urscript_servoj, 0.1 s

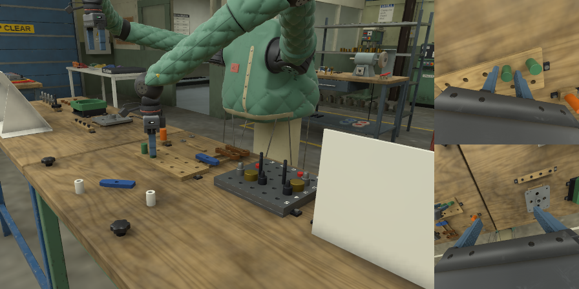R joints 107 48 -85 104 -75 104 -122, 737 -230 362, 0 0 -100, 0 -100 0, 110. L joints -60 146 42 109 106 -55 32, 740 189 44, 0 0 -100, -46 -89 0, 34. Torso joints 663. Base. Camera 1212 1075 382, -61 -73 -31, -77 64 1
servoj([1.8632, 0.8425, -1.4827, 1.8212, -1.3076, 1.8117, -2.1226]) # right
rq_move(0) # right
servoj([-1.0542, 2.5414, 0.7275, 1.9024, 1.8515, -0.9566, 0.5585]) # left
rq_move(177) # left
set_torso([0.663])
set_base([0.000, 0.000, 0.0000])

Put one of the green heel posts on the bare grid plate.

rq_move(255) # left
set_base([0.000, 0.000, 0.0001])
